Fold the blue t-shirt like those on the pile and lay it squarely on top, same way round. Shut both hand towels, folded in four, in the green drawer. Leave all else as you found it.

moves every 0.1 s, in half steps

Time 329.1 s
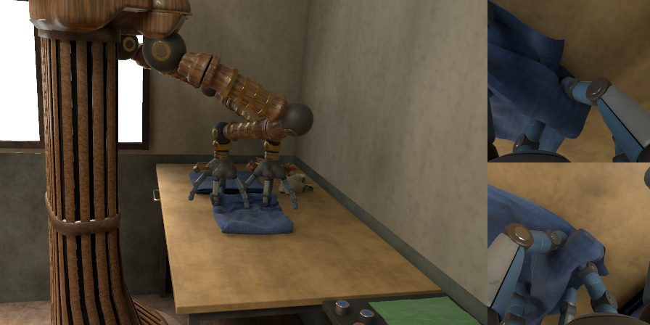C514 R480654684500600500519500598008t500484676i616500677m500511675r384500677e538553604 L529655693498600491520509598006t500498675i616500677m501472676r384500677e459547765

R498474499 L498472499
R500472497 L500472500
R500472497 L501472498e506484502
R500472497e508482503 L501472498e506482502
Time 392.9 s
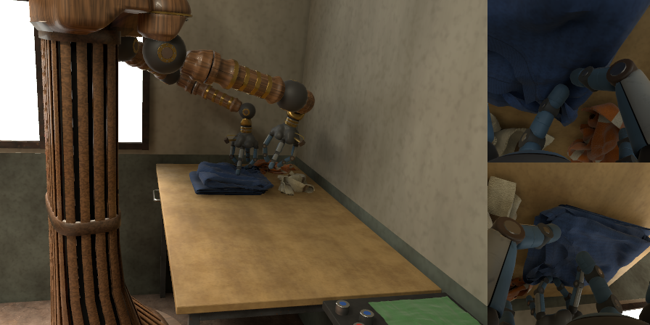C514 R536624741469595506407469518036t500473679i646500658m500528679r354500657e536539635 L504650800500600500402500519009t500517675i632500669m500488673r369500669e406541804

Lt500499500i495500503m500501500r508500505
L497500498t500498500i496500502m500501500r509500505
Li500500499r509500504
L500498497i499500501m500501500r507500503
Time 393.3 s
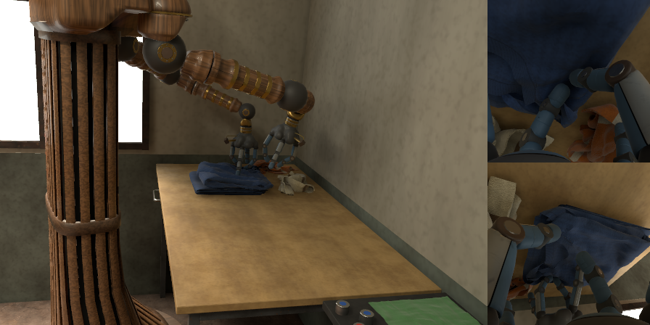C514 R536624741469595506407469518036t500473679i646500658m500528679r354500657e536539635 L503651800500600500402500519006t500515675i624500673m500489673r380500675e406541804

Lt500499500i496500502m500502500r505500502
hold
Lt500499500i500500499
Lt500498500i499500500m500502500
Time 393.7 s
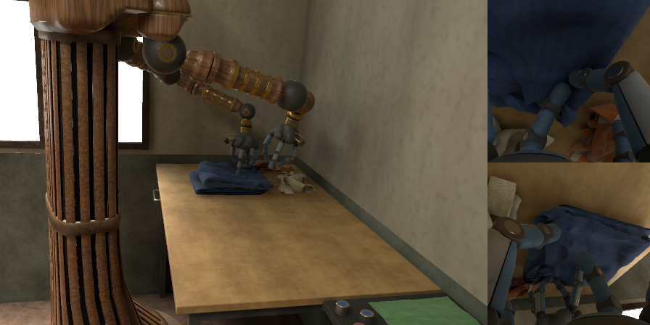C514 R536624741469595506407469518036t500473679i646500658m500528679r354500657e536539635 L504651800500600500402500519004t500514675i621500675m500490673r384500677e406541804

Li497500501
Li495500502
Lt500498499i495500502m500502499
Li496500502
hold
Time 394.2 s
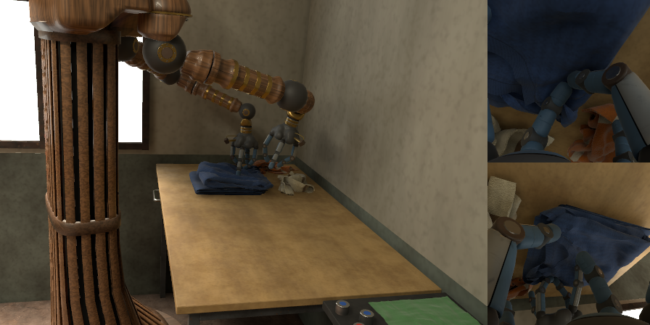C514 R536624741469595506407469518036t500473679i646500658m500528679r354500657e536539635 L504651800500600500402500519000t500511675i617500676m500493673r384500677e406541804

Lt500499500
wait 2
L500494497m500501500
L500492497
L500490497
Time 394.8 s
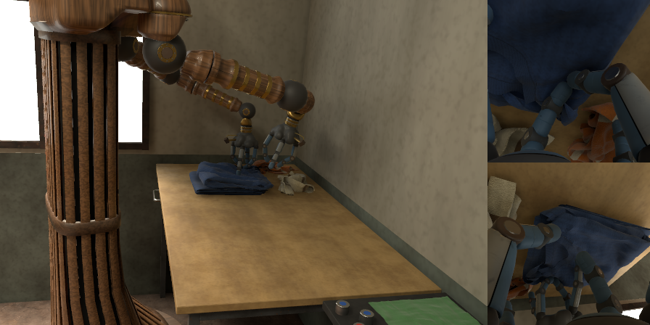C514 R536624741469595506407469518036t500473679i646500658m500528679r354500657e536539635 L504650800500600500402500519000t500511675i616500677m500493673r384500677e406541804

L500490497t500499500m500502500
L501492498t500502504i530500480m500495506r470500481
hold
Lt500500503m500498504
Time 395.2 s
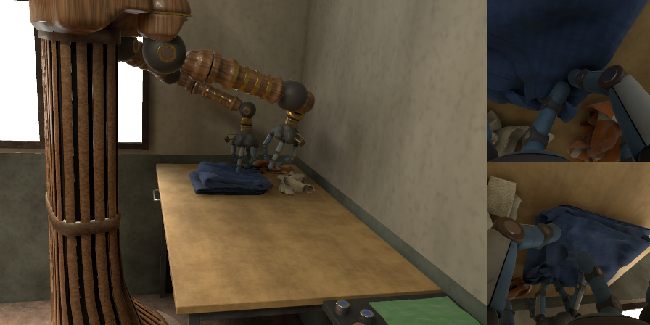C514 R536624741469595506407469518036t500473679i646500658m500528679r354500657e536539635 L504649800500600500402500519005t500513679i640500662m500488679r359500662e406540804

Lt500496501m500503501
Lt500495500m500505500
Lt500506500m500493500
L498496496t500513499m500486499
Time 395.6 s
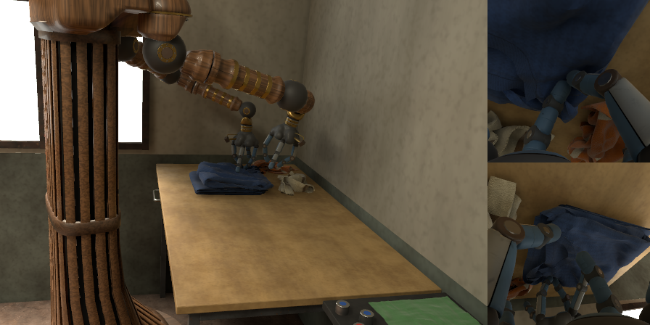C514 R536624741469595506407469518036t500473679i646500658m500528679r354500657e536539635 L504649800500600500402500519003t500512679i645500658m500489679r355500658e406540804

Lt500519501m500481500
L497494498t500512500
hold
hold
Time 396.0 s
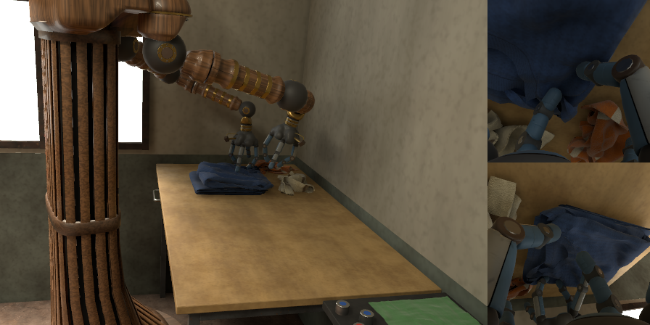C514 R536624741469595506407469518036t500473679i646500658m500528679r354500657e536539635 L504649800500600500402500519034t500527679i645500657m500473679r355500658e406540804

L500496497t500501500
L498494496
hold
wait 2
L497498498
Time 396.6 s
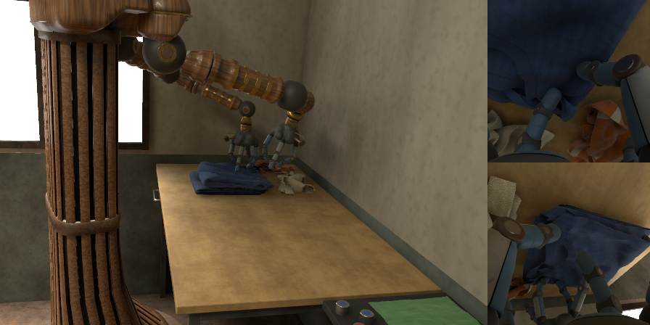C514 R536624741469595506407469518036t500473679i646500658m500528679r354500657e536539635 L503648800500600500402500519036t500528679i645500657m500472679r355500658e406540804

L497500498
L498504496
L500506497
L500506497
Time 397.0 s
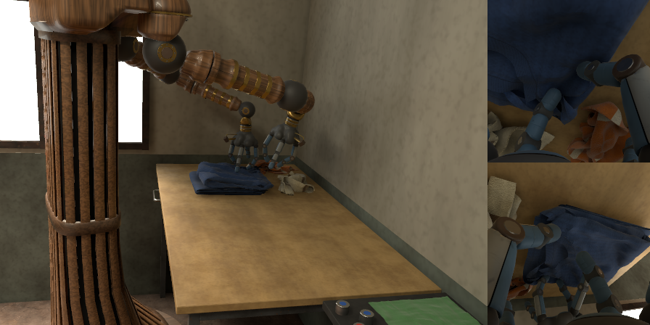C514 R536624741469595506407469518036t500473679i646500658m500528679r354500657e536539635 L503649800500600499402500519036t500527679i645500657m500472679r355500658e406541804

L500506497
L500506497
L500504497
hold
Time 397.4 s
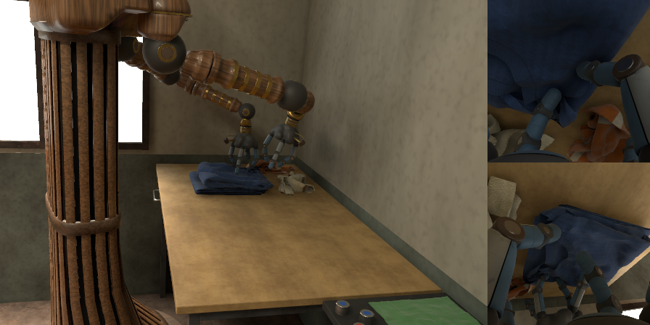C514 R536624741469595506407469518036t500473679i646500658m500528679r354500657e536539635 L503651800500600500402500519036t500527679i645500657m500472679r355500658e406542804

Lm500500499
hold
Lm499500500
Lt500501500
L498500499
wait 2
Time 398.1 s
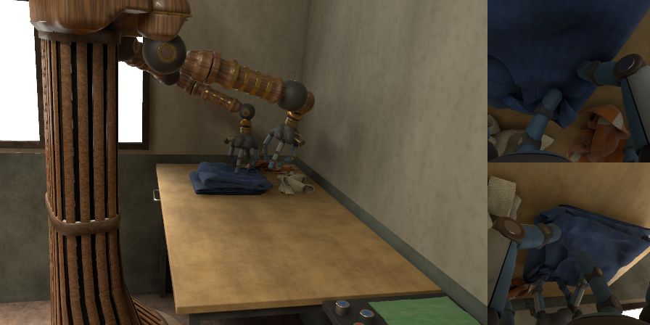C514 R536624741469595506407469518036t500473679i646500658m500528679r354500657e536539635 L503651800500600500402500519036t500528679i645500657m500472679r355500658e406542804

hold
L500500497
hold
L498500496
Lm501499500
L500500497
L500500497
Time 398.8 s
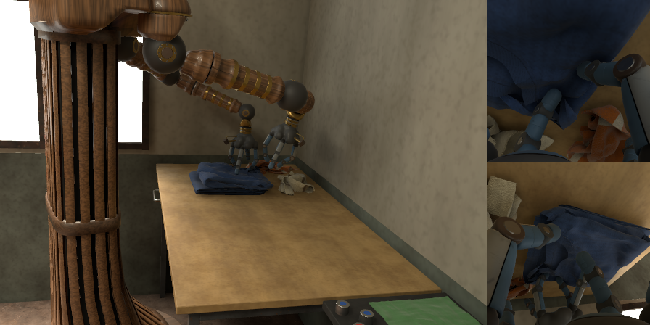C514 R536624741469595506407469518036t500473679i646500658m500528679r354500657e536539635 L503652800500600500402500519036t500528679i645500657m500472679r355500658e406542804

L500500497
Lt500500501
L500500497
hold
L497500498
L497500498
L500500497m500500501
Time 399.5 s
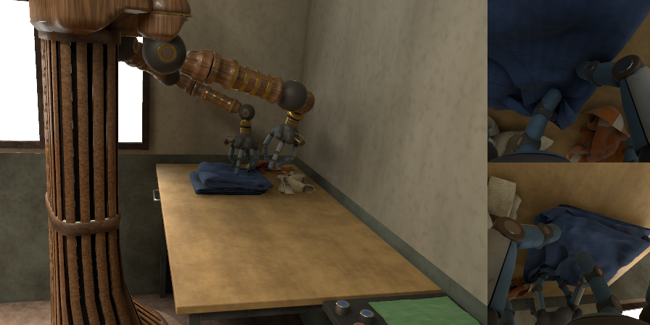C514 R536624741469595506407469518036t500473679i646500658m500528679r354500657e536539635 L503652800500600500402500519035t500527679i645500657m500472679r355500658e406542803

Lt500501500
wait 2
Lt500498500m500502500
Lt500495500m500506500
L500502497t500495500
Lt500495500m500506500
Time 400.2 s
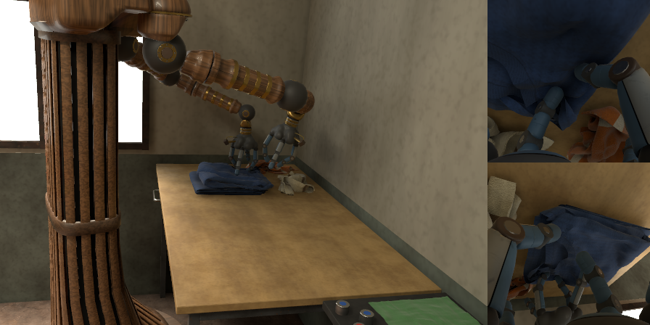C514 R536624741469595506407469518036t500473679i646500658m500528679r354500657e536539635 L503653800500600500402500519027t500523679i645500657m500477679r355500658e406543803

Lt500494500m500506500
Lt500494500m500506500
Lt500494499m500507499
L498500499t500494499m500507499
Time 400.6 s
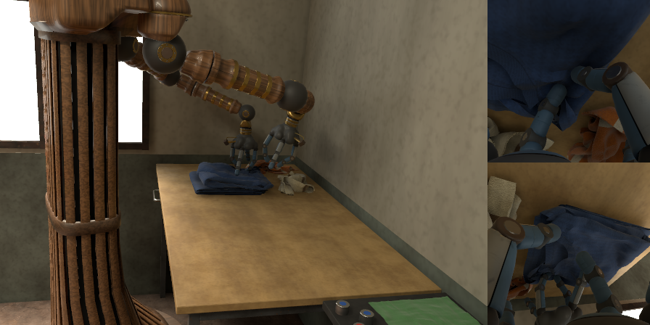C514 R536624741469595506407469518036t500473679i646500658m500528679r354500657e536539635 L503653800500600500402500519014t500517679i645500657m500483679r355500658e406543803

L497500498t500494499m500507499
L498500496t500495500m500506499
L500500497t500495500m500506499
L500500497t500495500m500506499
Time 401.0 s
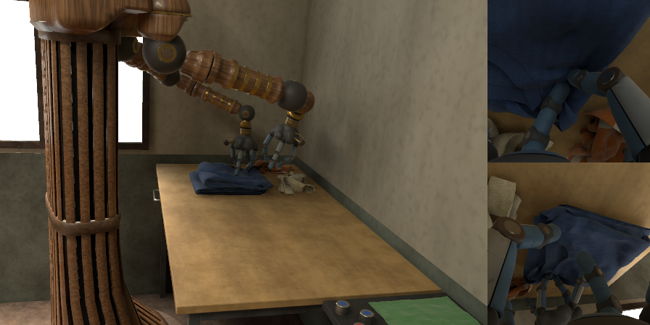C514 R536624741469595506407469518036t500473679i646500658m500528679r354500657e536539635 L503653800500600500402500519003t500511679i645500657m500489679r355500658e406543803

L500500497t500495500m500506500
L500502497t500494500m500507502
Lt500494500m500507501
Lt500493500m500508498
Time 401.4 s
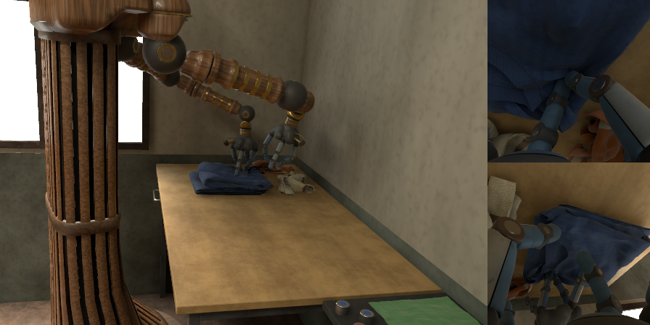C514 R536624741469595506407469518036t500473679i646500658m500528679r354500657e536539635 L503654800500600500402500519000t500507680i645500657m500492683r355500658e406543803

Lt500494497i499500501m500511495r501500501
L500500497t500491494i496500504m500516492r506500505
L500502497t500489492i493500506m500520490r508500506
Li492500506r508500506
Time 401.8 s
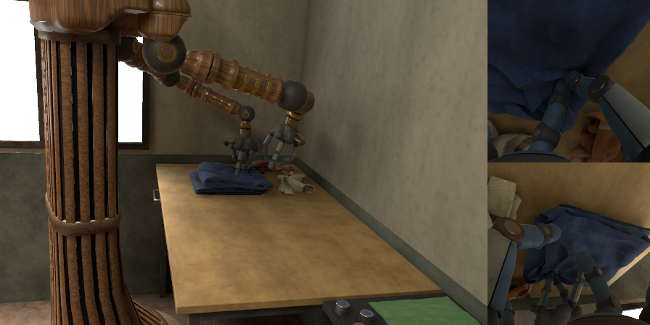C514 R536624741469595506407469518036t500473679i646500658m500528679r354500657e536539635 L503654800500600500402500519000t500507681i641500661m500494682r361500663e406544803

Li492500506r508500506
L500500497i492500506r508500505
Li492500505r508500505
Li492500505r508500505
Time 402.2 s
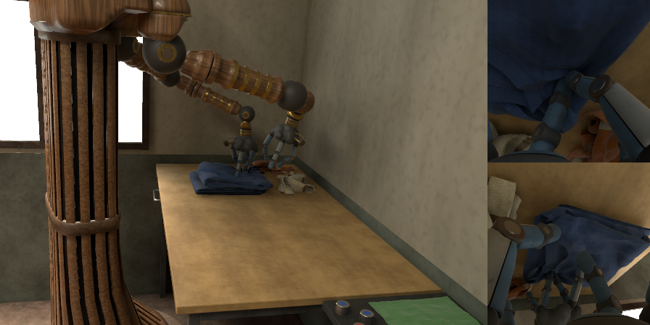C514 R536624741469595506407469518036t500473679i646500658m500528679r354500657e536539635 L503654800500600499402500519000t500508681i632500668m500494682r370500669e406544803

L498500496i492500505r508500505
Li492500505r507500504
L498502499i492500505r508500504
Li491500505r507500504
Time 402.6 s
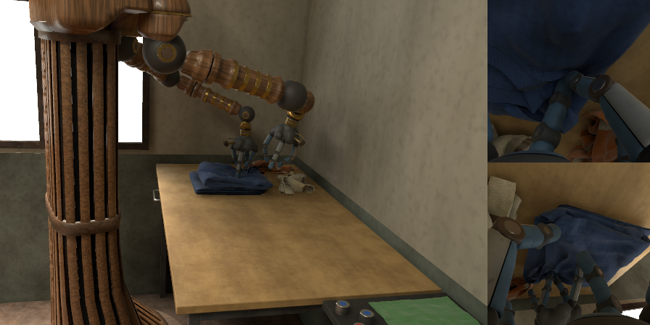C514 R536624741469595506407469518036t500473679i646500658m500528679r354500657e536539635 L503654800500600499402500519000t500508681i625500672m500494682r378500674e406544803

L500500497i491500504r506500503
Li492500504r505500503
Li493500503
L498502499
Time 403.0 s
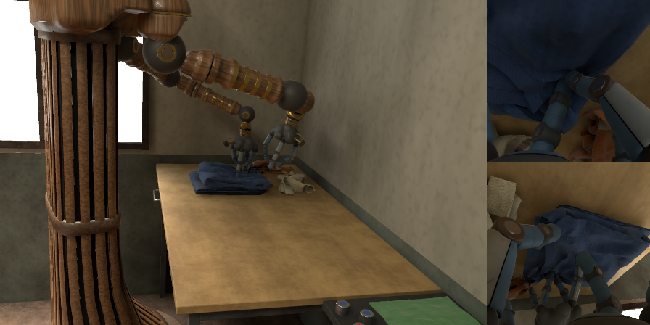C514 R536624741469595506407469518036t500473679i646500658m500528679r354500657e536539635 L503654800500600499402500519000t500508681i619500675m500494682r384500677e406544803

hold
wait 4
L500502497
hold
hold
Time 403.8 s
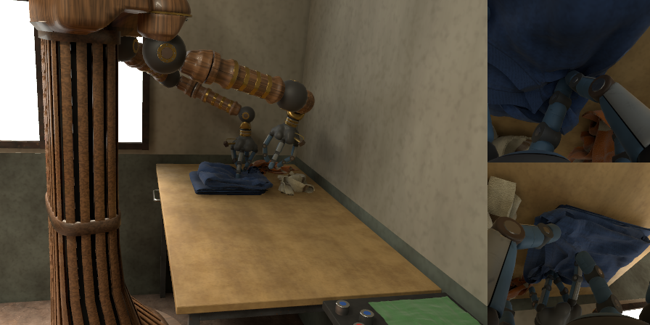C514 R536624741469595506407469518036t500473679i646500658m500528679r354500657e536539635 L503655800500600499402500519000t500508681i618500675m500494682r384500677e406544803

hold
hold
hold
hold
hold
hold
hold
hold
L498502499
hold
hold
hold
L500500497
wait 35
L498496499
hold
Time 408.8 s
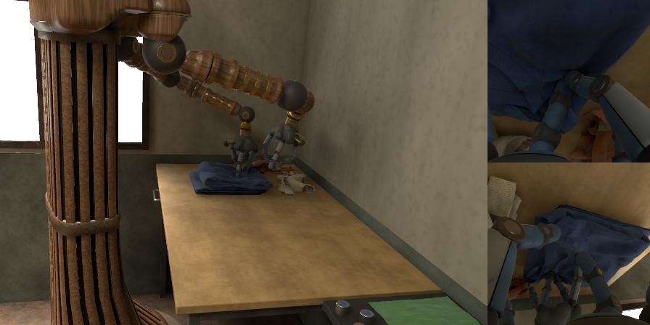C514 R536624741469595506407469518036t500473679i646500658m500528679r354500657e536539635 L503655800500600499402500519000t500508681i618500676m500494682r384500677e406544803

L498494499
L500494497
L500494497
L500494497
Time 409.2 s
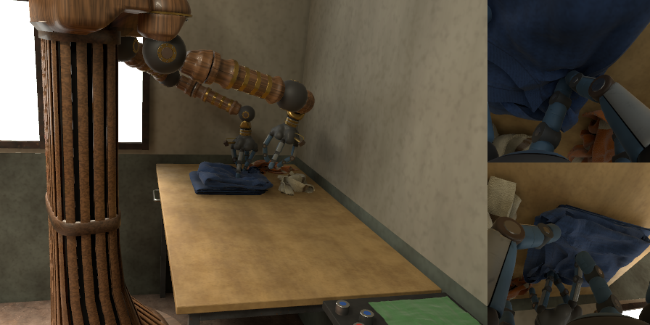C514 R536624741469595506407469518036t500473679i646500658m500528679r354500657e536539635 L503654800500600499402500519000t500508681i617500676m500494682r384500677e406544803

L501494498
L504496501
L506498499
L506498499
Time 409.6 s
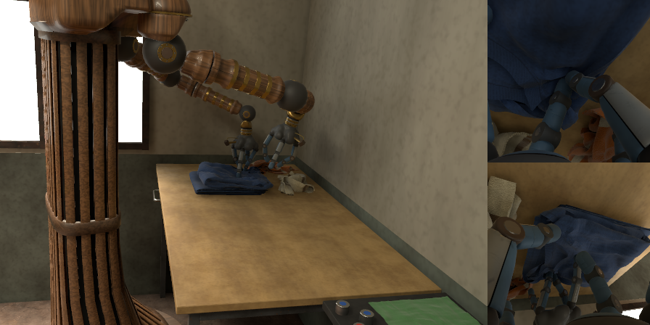C514 R536624741469595506407469518036t500473679i646500658m500528679r354500657e536539635 L504653800500600499402500519000t500508681i616500676m500494682r384500677e407544803

L506498499
L506498499
L506498499
L506498499
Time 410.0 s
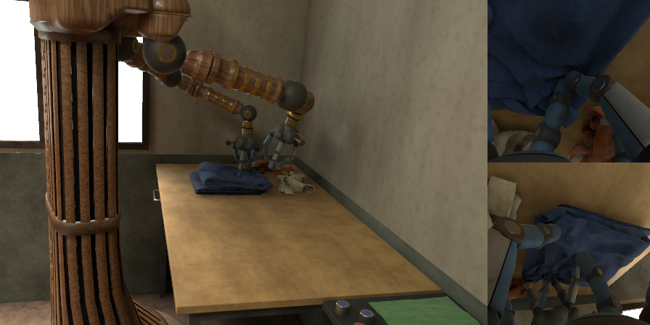C514 R536624741469595506407469518036t500473679i646500658m500528679r354500657e536539635 L506653801500600499402500519000t500508681i616500676m500494682r384500677e408544802

L506498499
L504498498
hold
L501500498
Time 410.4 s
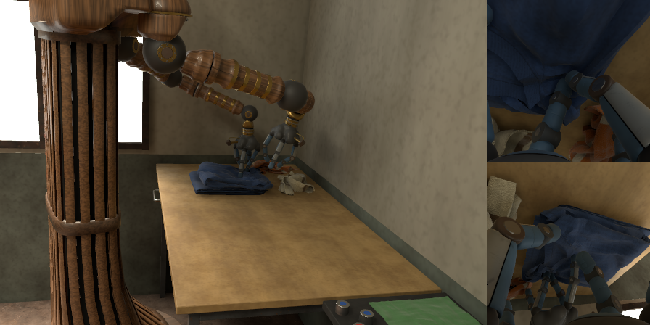C514 R536624741469595506407469518036t500473679i646500658m500528679r354500657e536539635 L506653801500600499402500519000t500508681i616500676m500494682r384500677e409544802

hold
L500498497
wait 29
L501498498
L506498499
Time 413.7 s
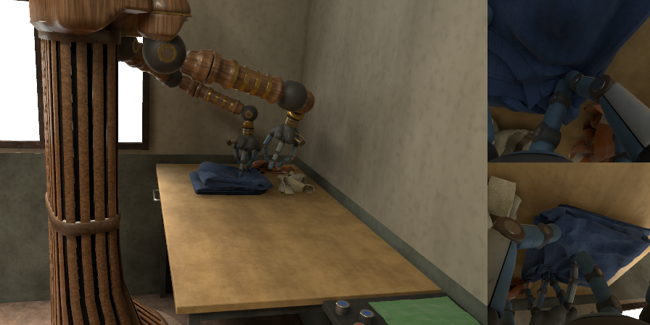C514 R536624741469595506407469518036t500473679i646500658m500528679r354500657e536539635 L507653801500600499402500519000t500508681i616500676m500494682r384500677e409544802

L506498499
L504496501
L504496501
L507498500
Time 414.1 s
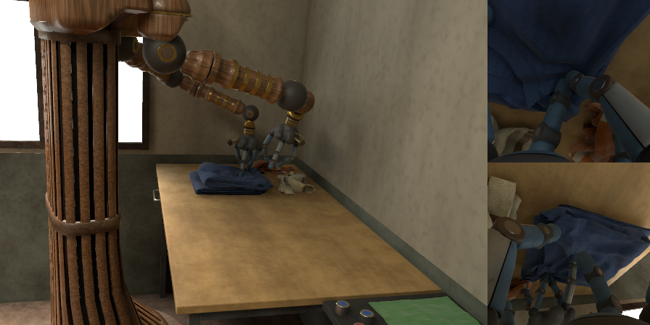C514 R536624741469595506407469518036t500473679i646500658m500528679r354500657e536539635 L508653802500600499402500519000t500508681i616500676m500494682r384500677e410544802

L506498499
L506496499
L506496499
L506496499
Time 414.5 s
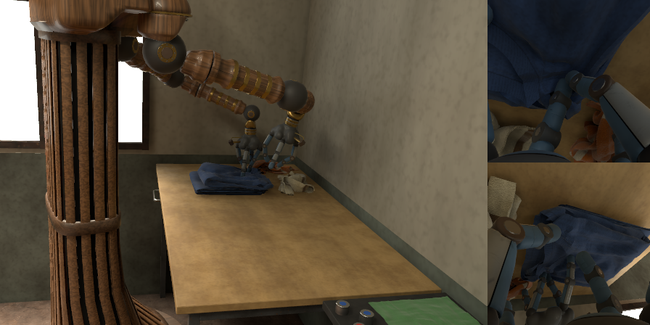C514 R536624741469595506407469518036t500473679i646500658m500528679r354500657e536539635 L509653802500600499402500519000t500508681i616500676m500494682r384500677e411544801

L504498501
L504498501
L506494499
L506490499
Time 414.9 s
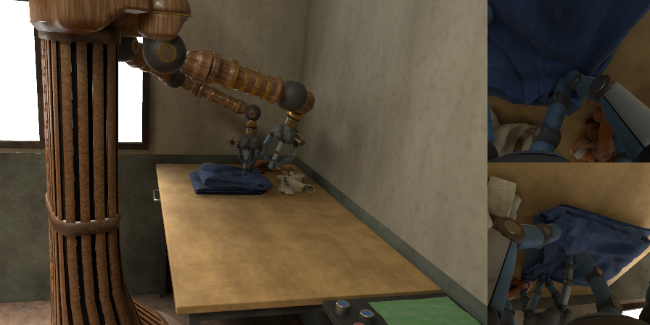C514 R536624741469595506407469518036t500473679i646500658m500528679r354500657e536539635 L511652802500600499402500519000t500508681i616500677m500494682r384500677e413544801

L503488500
L501488498
L501484498
L502480497e513488499
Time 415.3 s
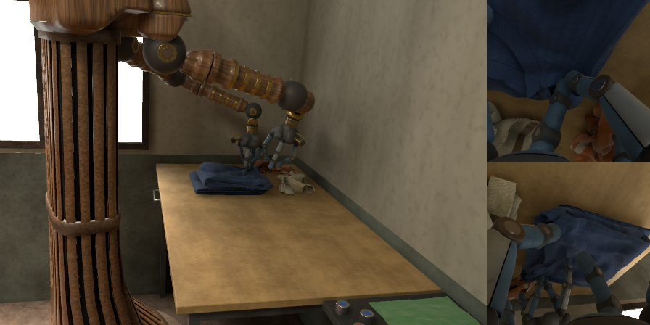C514 R536624741469595506407469518036t500473679i646500658m500528679r354500657e536539635 L511650803500600500402500519000t500508681i616500677m500494682r384500677e413543801

L502476497
L501478498
L498486499
Lt500498498i507500497m500502498r493500496
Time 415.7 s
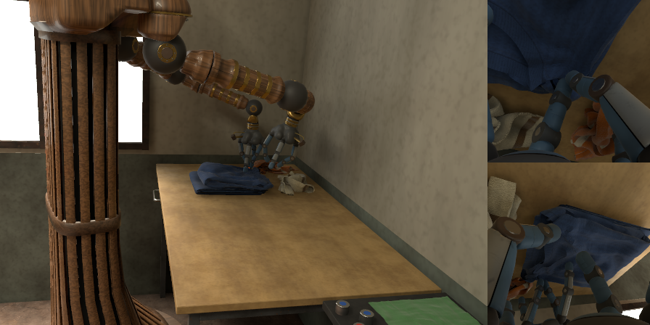C514 R536624741469595506407469518036t500473679i646500658m500528679r354500657e536539635 L512646803500600500402500519000t500508681i616500677m500494682r384500677e413540802

Li517500491m500500497r483500491
Li522500488r478500487
Li520500487r480500487
L500494497t500498499i512500491r488500491
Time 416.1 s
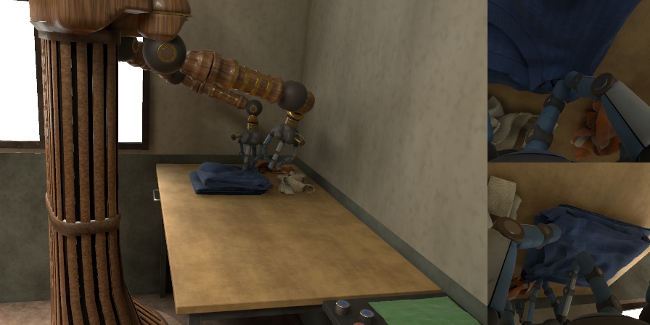C514 R536624741469595506407469518036t500473679i646500658m500528679r354500657e536539635 L512646803500600500402500519000t500507679i638500665m500491681r364500666e413540802

L500486497500500503500t500508501i506500495m500494499r493500494
L497478498501500506500t500519501i503500498m500480501r494500495
L497472498500500507500t500525500m500474500r495500496
L497470498500500507500t500521500i505500495m500479499
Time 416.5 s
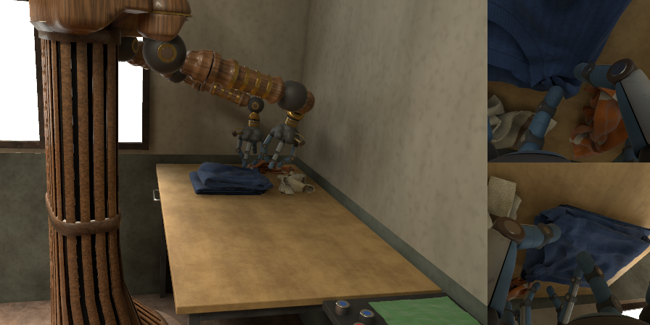C514 R536624741469595506407469518036t500473679i646500658m500528679r354500657e536539635 L511642803496600500402496519035t500527680i641500662m500473681r354500658e414538802

L497470500500500507500t500512499i505500495
L496470499500500507500
L496468499499500509500t500501499e526482494
L496468499499500509500e526480494
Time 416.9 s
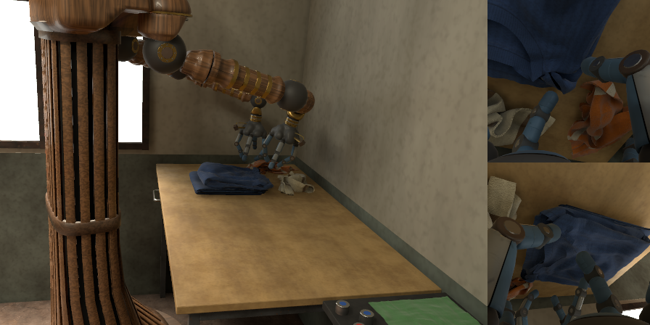C514 R536624741469595506407469518036t500473679i646500658m500528679r354500657e536539635 L510635803490599499402490519050t500535679i646500657m500465679r354500657e417534802

L494466501500500510500
L493466500499502509500
L493466500498502510500
L492466501498502510500
